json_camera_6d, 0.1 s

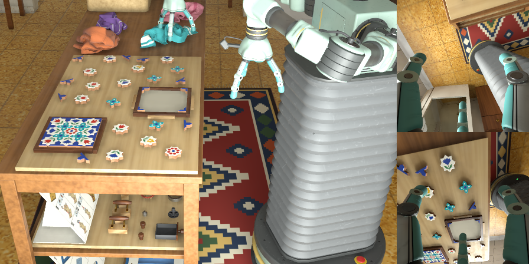R -97 -417 2165, -1 84 54, 76 36 -54, 142, tips 0 -81 147, 70 40 147, -70 40 147. L 157 -137 1527, -1 84 54, -26 -52 81, 142, tips 0 82 147, 71 -41 147, -71 -41 147. Base. Camera 1018, 1 -84 -54
{"right": {"position": [-0.097, -0.417, 2.165], "rotation": [0.647, -0.404, 0.647, 0.762, 0.356, -0.540], "gripper": 0.142, "thumb": [0.000, -0.081, 0.147], "index": [0.070, 0.040, 0.147], "middle": [-0.070, 0.040, 0.147]}, "left": {"position": [0.157, -0.137, 1.527], "rotation": [-0.965, 0.131, -0.227, -0.261, -0.523, 0.812], "gripper": 0.142, "thumb": [0.000, 0.082, 0.147], "index": [0.071, -0.041, 0.147], "middle": [-0.071, -0.041, 0.147]}, "base": [0.000, 0.000, 0.000]}

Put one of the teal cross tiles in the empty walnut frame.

{"right": {"position": [-0.097, -0.395, 2.181], "rotation": [0.647, -0.404, 0.647, 0.763, 0.356, -0.540], "gripper": 0.123, "thumb": [0.000, -0.069, 0.147], "index": [0.060, 0.034, 0.147], "middle": [-0.060, 0.034, 0.147]}, "left": {"position": [0.157, -0.137, 1.527], "rotation": [-0.965, 0.131, -0.226, -0.260, -0.524, 0.811], "gripper": 0.142, "thumb": [0.000, 0.082, 0.147], "index": [0.071, -0.041, 0.147], "middle": [-0.071, -0.041, 0.147]}, "base": [0.000, 0.000, 0.000]}
